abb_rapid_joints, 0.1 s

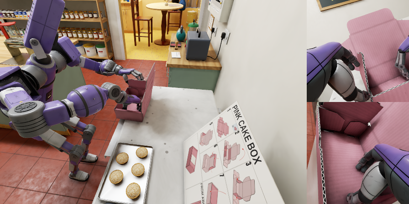R joints 133 40 -101 99 86 -46 14, 580 -57 17, 1 0 -100, 67 74 1, 59, tips 15 10 124, 21 84 125, 4 85 125, -12 87 122. L joints 61 46 -28 132 16 -50 54, 566 113 83, 60 -39 -70, -73 8 -67, 61, tips 14 -10 124, 21 -86 125, 4 -86 125, -12 -86 122. Torso joints 296. Base. Camera 777 -663 593, -10 77 -63, 99 13 0
T_ROB_R: MoveAbsJ [132.7,40.1,-101.3,98.8,86.5,-46.4,14.0], vmax, fine, tool0;
T_ROB_R: g_MoveTo 59.3;
T_ROB_R: Set_thumb [14.8,9.9,123.8];
T_ROB_R: Set_index [20.8,83.9,125.4];
T_ROB_R: Set_middle [4.2,84.5,125.0];
T_ROB_R: Set_ring [-12.4,86.5,121.9];
T_ROB_L: MoveAbsJ [60.5,46.4,-28.0,131.9,15.5,-49.8,54.4], vmax, fine, tool0;
T_ROB_L: g_MoveTo 60.9;
T_ROB_L: Set_thumb [14.3,-10.1,124.2];
T_ROB_L: Set_index [20.9,-85.9,125.3];
T_ROB_L: Set_middle [3.9,-86.0,125.3];
T_ROB_L: Set_ring [-12.4,-86.3,121.6];
Set_torso [295.6];
Set_base [0.0,0.0,0.0];

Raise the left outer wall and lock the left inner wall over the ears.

T_ROB_R: MoveAbsJ [131.6,40.1,-102.1,98.6,85.7,-45.8,13.9], vmax, fine, tool0;
T_ROB_R: g_MoveTo 61.6;
T_ROB_R: Set_thumb [14.7,8.6,124.2];
T_ROB_R: Set_index [20.6,84.6,125.9];
T_ROB_R: Set_middle [4.0,85.1,124.7];
T_ROB_R: Set_ring [-12.4,86.7,121.9];
T_ROB_L: MoveAbsJ [71.7,51.8,-36.9,128.1,28.8,-46.2,41.5], vmax, fine, tool0;
T_ROB_L: g_MoveTo 62.8;
T_ROB_L: Set_thumb [16.2,-8.1,124.3];
T_ROB_L: Set_index [21.2,-85.7,125.3];
T_ROB_L: Set_middle [4.3,-85.9,125.8];
T_ROB_L: Set_ring [-12.4,-86.4,121.7];
Set_base [0.0,-0.1,0.0];
